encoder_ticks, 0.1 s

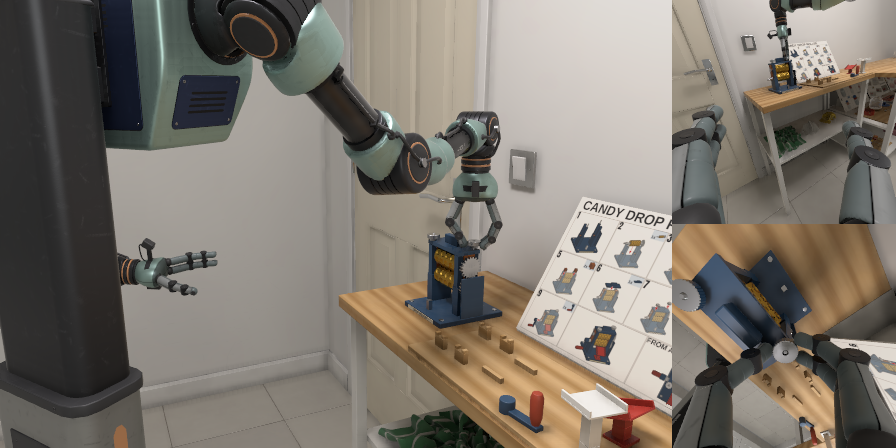R joints 42 10 60 7 -102 65, 618 -328 1021, 0 -1 -100, 33 -94 1, 23, tips 0 -21 145, 12 19 146, -12 20 146. L joints -12 24 64 -54 79 132, 373 226 931, 44 -90 -2, -88 -43 -19, 126, tips 0 75 145, 12 -74 147, -12 -74 147. Torso joints 886. Base. Camera -523 -693 1339, 83 51 -23, 52 -85 -2
2520,2163,2735,2130,887,2793,23,0,-21,145,12,19,146,-12,20,146,1910,2320,2771,1438,2945,3552,126,0,75,145,12,-74,147,-12,-74,147,886,0,0,2048

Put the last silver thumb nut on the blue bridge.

2523,2165,2763,2132,856,2787,23,0,-22,145,12,20,146,-12,19,146,1909,2321,2771,1438,2945,3552,126,0,75,145,12,-74,147,-12,-74,147,886,0,0,2048
